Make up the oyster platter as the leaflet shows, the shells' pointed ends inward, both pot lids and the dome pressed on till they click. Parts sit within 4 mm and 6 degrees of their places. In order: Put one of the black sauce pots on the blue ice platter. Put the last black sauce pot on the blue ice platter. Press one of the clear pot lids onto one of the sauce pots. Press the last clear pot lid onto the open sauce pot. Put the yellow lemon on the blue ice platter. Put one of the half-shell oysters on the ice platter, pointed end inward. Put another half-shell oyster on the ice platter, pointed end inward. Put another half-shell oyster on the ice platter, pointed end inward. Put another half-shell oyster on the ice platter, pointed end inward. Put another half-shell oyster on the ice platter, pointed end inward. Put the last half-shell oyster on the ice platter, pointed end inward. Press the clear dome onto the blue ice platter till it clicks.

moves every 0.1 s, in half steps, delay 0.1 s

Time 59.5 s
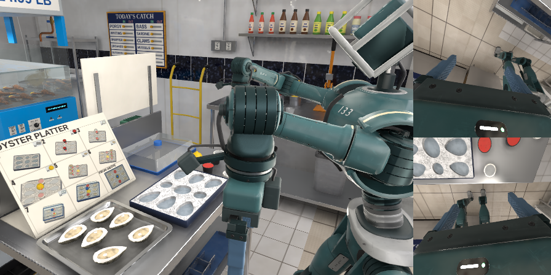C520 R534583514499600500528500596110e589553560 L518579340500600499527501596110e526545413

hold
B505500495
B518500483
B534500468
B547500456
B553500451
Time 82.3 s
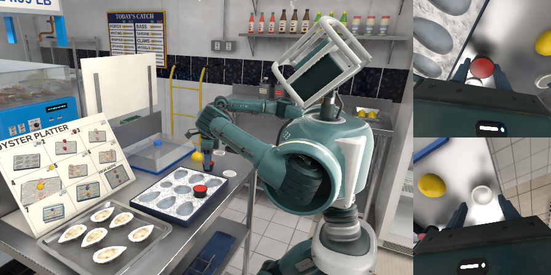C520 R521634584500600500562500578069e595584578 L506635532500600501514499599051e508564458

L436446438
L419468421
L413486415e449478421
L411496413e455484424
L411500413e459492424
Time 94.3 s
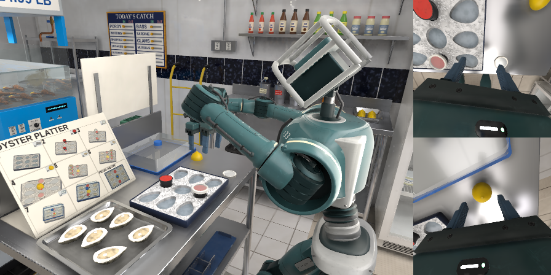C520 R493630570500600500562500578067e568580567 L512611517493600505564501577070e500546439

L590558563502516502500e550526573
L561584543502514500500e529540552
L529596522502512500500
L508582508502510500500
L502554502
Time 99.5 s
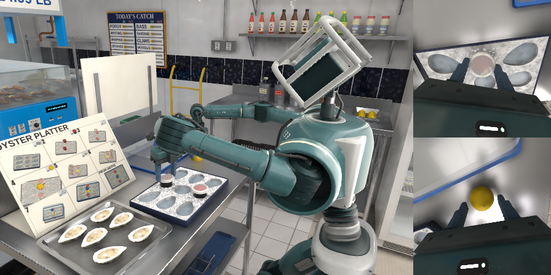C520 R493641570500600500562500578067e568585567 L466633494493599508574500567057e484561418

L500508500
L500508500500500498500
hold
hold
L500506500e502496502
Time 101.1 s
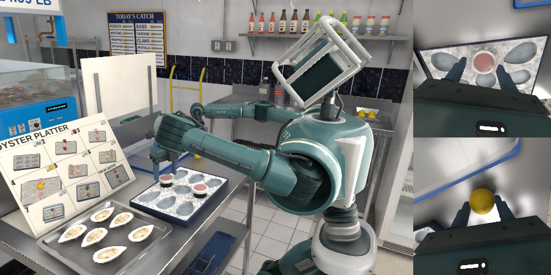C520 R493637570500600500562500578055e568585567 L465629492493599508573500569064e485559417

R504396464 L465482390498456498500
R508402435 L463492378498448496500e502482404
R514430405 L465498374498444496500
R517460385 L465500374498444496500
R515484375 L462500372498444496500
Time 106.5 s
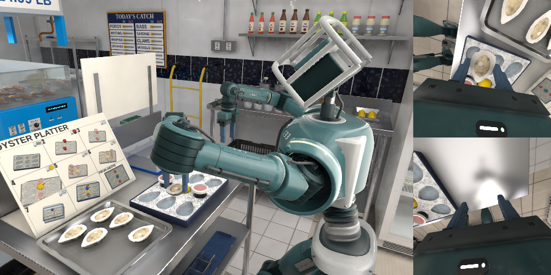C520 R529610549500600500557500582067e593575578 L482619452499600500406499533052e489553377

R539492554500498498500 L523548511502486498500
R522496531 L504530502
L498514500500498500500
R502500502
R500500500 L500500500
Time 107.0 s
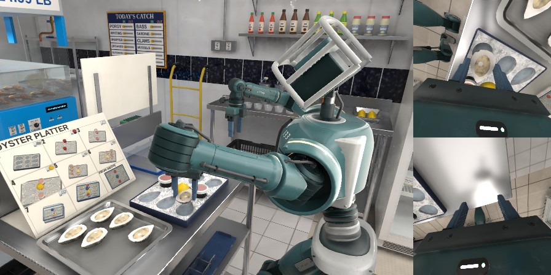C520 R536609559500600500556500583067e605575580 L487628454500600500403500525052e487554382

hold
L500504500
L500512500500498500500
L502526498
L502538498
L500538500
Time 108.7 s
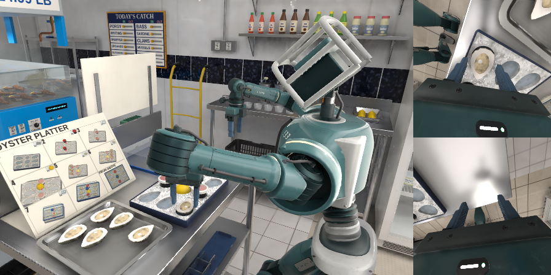C520 R536609560501600500556500583067e605575580 L487633454500600500403500524063e486557382

L438460440500522500500e522500437
L423478422500528500500e522516433
L417492413500530500500
L417500413498530500500
L423508422498528500500
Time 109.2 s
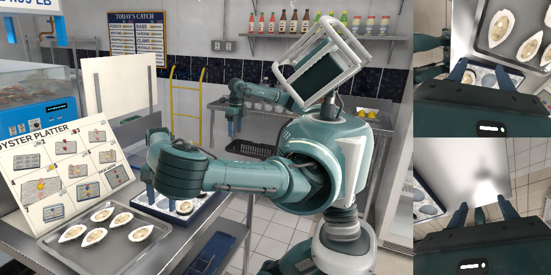C520 R536609559500600500556500583067e605575580 L469626435500600501411500546063e492559366

L436514436498524500500
L459522458500516502500
L481524481500510502500
L494516494
L498506500
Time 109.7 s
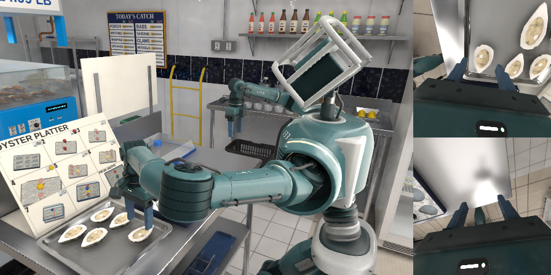C520 R536609559501600500556500583067e605575580 L457630423500600500420500559063e495565358

hold
hold
L500508502
L500520502
L500536502e494502508
L500544502
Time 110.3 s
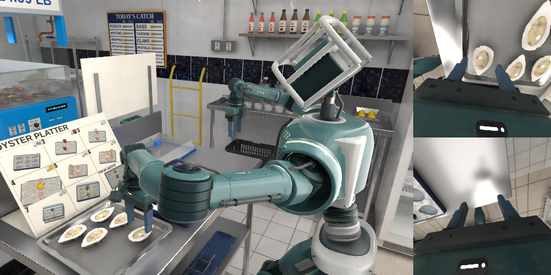C520 R536609559501600500556500583067e605575580 L457633423500600500420500559063e494566359

L500536500
L500524498
L500510500
hold
hold
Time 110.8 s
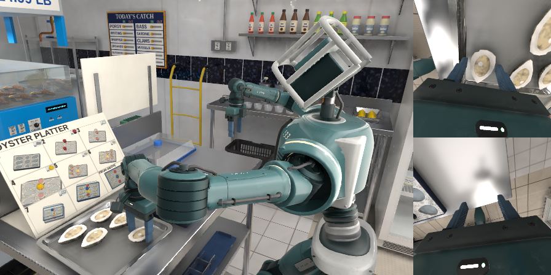C520 R536609559501600500556500583067e605575580 L457640423500600500420500559063e493567360

L500500500500500500483
hold
hold
hold
L500498500
L500486500
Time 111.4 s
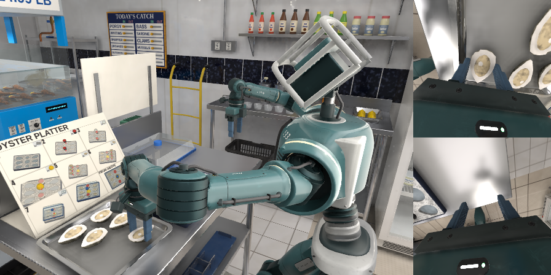C520 R536609559501600500556500583067e605575580 L457640423500600500420500559052e493567360

L500468502
L505446516500498500500
L512432535500494498500
L524440569498492500500
L534460596498490500500e474460572
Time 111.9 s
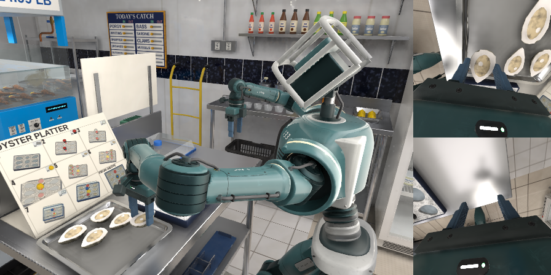C520 R536609559501600500556500583067e605575580 L458628428500600500418500557052e493564361

L539480614500490500500e471462588
L539494616502490500500e473472594
L538504606502490500500
L531510588502490500500
L521516559
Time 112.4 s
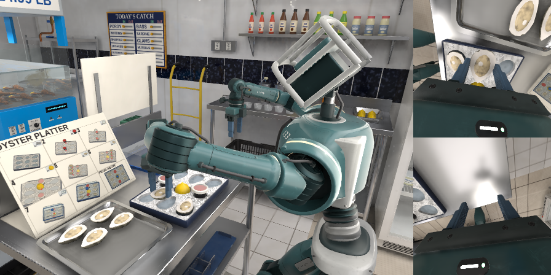C520 R536609560501600500556500583067e605575580 L468625457500600499413500549052e486556384

L510520531500496500500
L503514512500498500500
hold
hold
hold
L500508500
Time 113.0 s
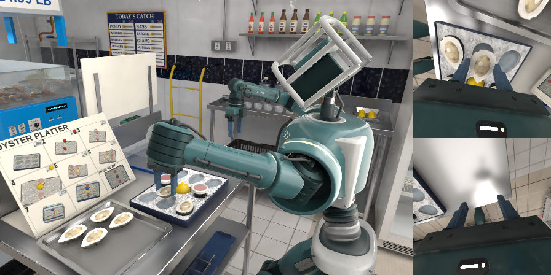C520 R536609559501600500556500583067e605575580 L470628463500600500412500547052e484557392

L500518498
L500532498
L498538500
L500532500
L500520500500500500514
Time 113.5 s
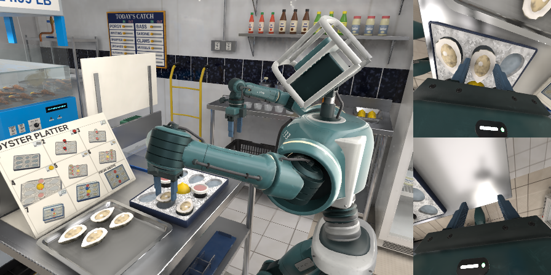C520 R536609559501600500556500583067e605575580 L470634463500600499412500547052e483559392

L500510500500500502511
hold
hold
hold
hold
L500482500
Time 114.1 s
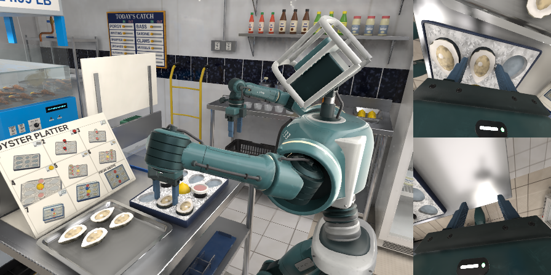C520 R536609559501600500556500583067e605575580 L470637463499600500412500547063e483560393

L494464496e506484494
L465452486e507482488
L432450474500502498500e507488484
L402464464
L383482459
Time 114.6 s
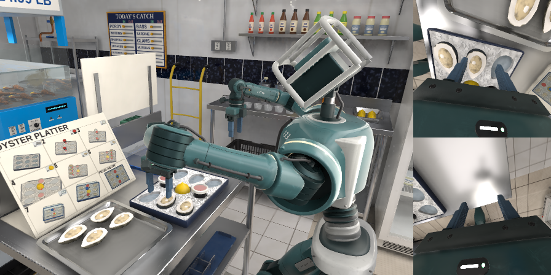C520 R536609560500600500556500583067e605576580 L465629461499600500412500547063e484557390

L375496455
L375502455
L383508459
L398514464502502502500
L430524476
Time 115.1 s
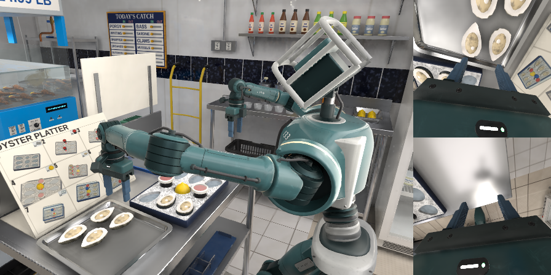C520 R536609559500600500556500583067e605576580 L431626448501600500412501548063e482564394

L463528488500500502500
L488520497
hold
hold
L498500500
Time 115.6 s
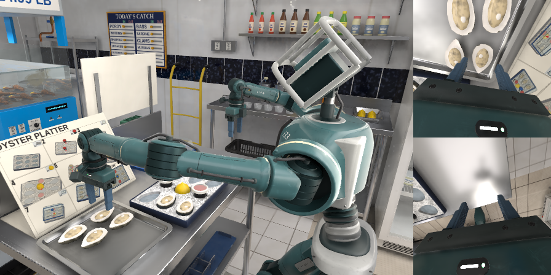C520 R536609560501600500556500583067e605576580 L422631445500600500412500548063e481569399

hold
hold
L502510500
L502520500
L500536498
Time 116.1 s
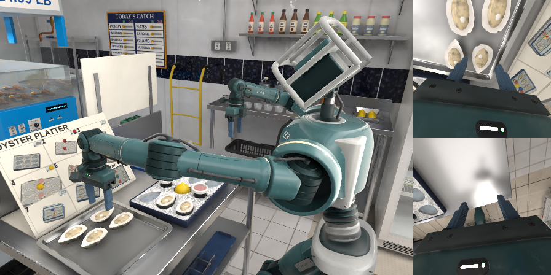C520 R536609559501600500556500583067e605576580 L422631445500600500412500548063e481569399

L498542498
L498536500
L500524500
hold
L500504500
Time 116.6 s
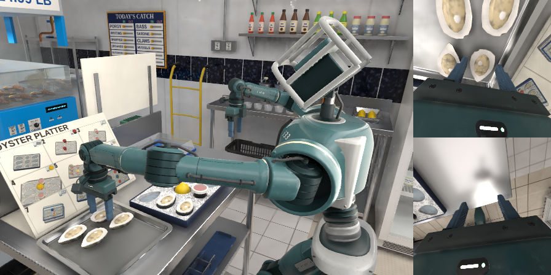C520 R536609559501600500556500583067e605576580 L421640445500600500412500548063e480573399

hold
hold
L502500500500498500483
hold
hold
hold
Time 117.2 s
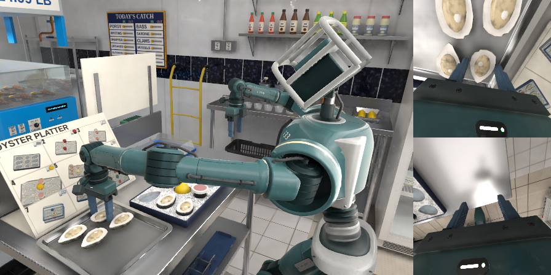C520 R536609559501600500556500583067e605576580 L422640445500600500412500547055e480573399

L500496500
L498484500
L500468502500502500500
L513446511500506500500e504468498
L529432524500508500500e506454498
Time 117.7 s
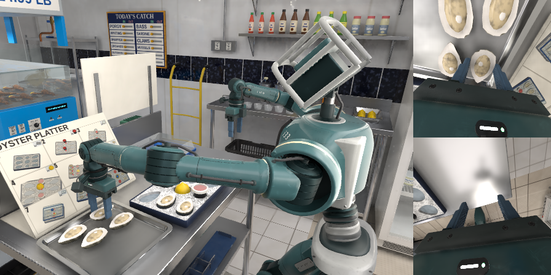C520 R536609559501600500556500583067e605576580 L421637445500600500412500548052e480572399

L555440547500512500500
L578460566498516498500
L591482577498518498500
L593494579500518500500
L586504573502518500500
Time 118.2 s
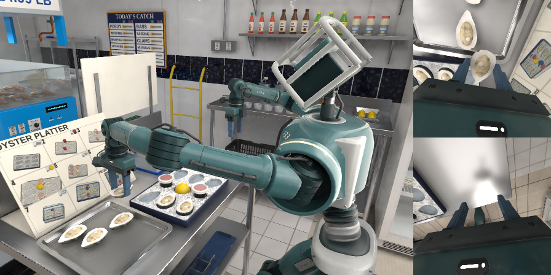C520 R536609559501600500556500583067e605575580 L437625458500600499419500558052e482562399

L572508562500514498500
L549516541500510498500
L525520521
L508514508502502500500
hold
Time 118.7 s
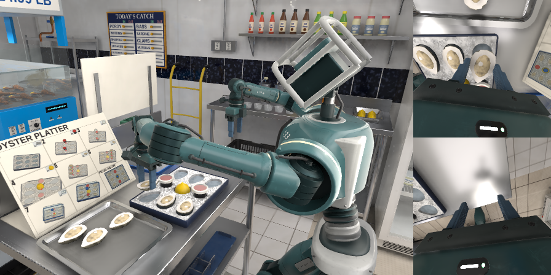C520 R536609560501600500556500583067e605575580 L453628472500600500426500567052e482561404

L500500500
hold
hold
L500508498e500496502
L500518498
L502530500
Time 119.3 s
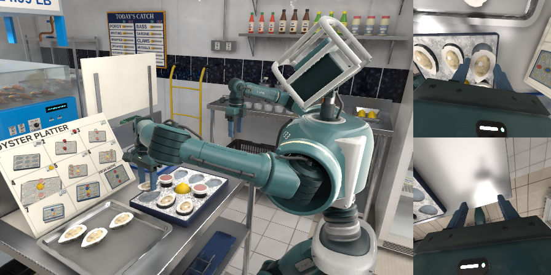C520 R536609559501600500556500583067e605575580 L453629472500600500426500567052e482561404

L500540498
L500534498
L500522500500498500515
L500510500500498500511
L500502500
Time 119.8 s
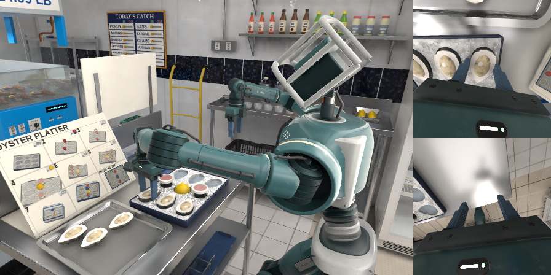C520 R536609559501600500556500583067e605575580 L454637472500600500426500567057e482565405

hold
hold
hold
L500482500
L496464496
L475450475498496502497
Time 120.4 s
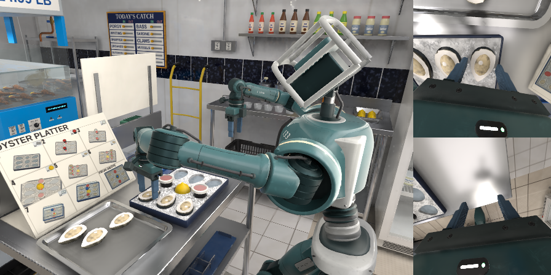C520 R536609560501600500556500583067e605575580 L454635472500600500425500566063e482564405

L451448449496492504500
L430462426494490504500
L415480411494488504500
L408494403494486504500e500504472
L406500401494486504500e499508482
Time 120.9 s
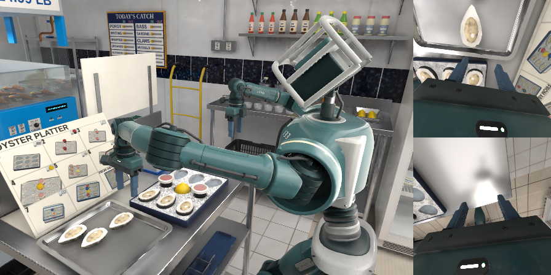C520 R536609559500600500556500583067e605575580 L440626457497600497421500561060e482561397

L406500403492486504500e500514492
L408502403492486504500e494522504
L417508411492486504500e493526516
L427514422494488504500e493528524
L451522451494494504500
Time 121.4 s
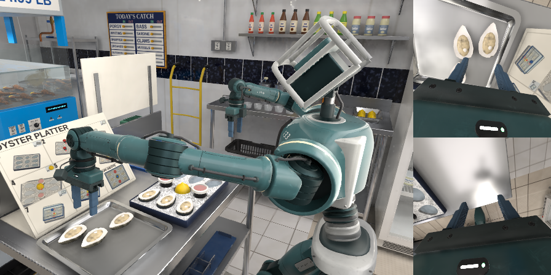C520 R536609559500600500556500583067e605575580 L414626429495599490413501549060e481566396

L475526475496496504500
L490520495498498502500
hold
hold
hold
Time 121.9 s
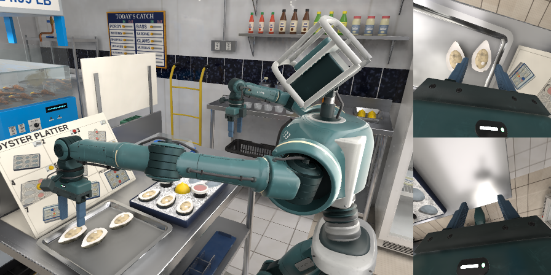C520 R536609559501600500556500583067e605575580 L408630424494599488412500547060e480571400

L500508498
L498520498
L498534500
L498542502
L498536500
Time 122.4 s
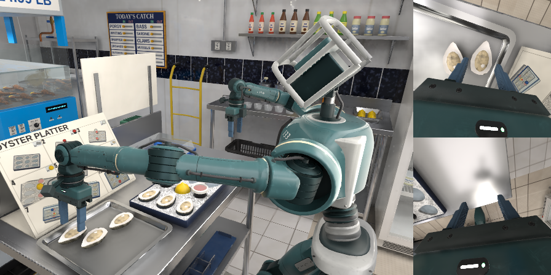C520 R536609559501600500556500583067e605575580 L408635424494599488412500547060e480573401

L500524500
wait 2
L500500500
hold
L500500500500500500486
hold
